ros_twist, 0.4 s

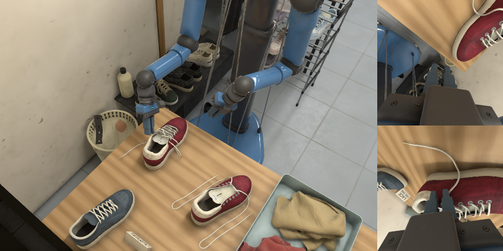R 578 -132 905, 46 36 -81, -88 7 -46, 12. L 359 46 921, 19 -43 -88, 47 -75 47, 13. Base. Camera 1162 424 2039, -50 -31 -81, -55 84 2

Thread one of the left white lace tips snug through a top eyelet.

right_twist: {linear: {x: -0.002, y: -0.039, z: 0.037}, angular: {x: 0.04, y: 0.11, z: -0.17}}
right_gripper: {position: 0.020}
left_twist: {linear: {x: 0.000, y: 0.000, z: 0.000}, angular: {x: 0.00, y: 0.00, z: 0.00}}
left_gripper: {position: 0.013}
cmd_vel: {linear: {x: 0.000, y: 0.000}, angular: {z: 0.000}}
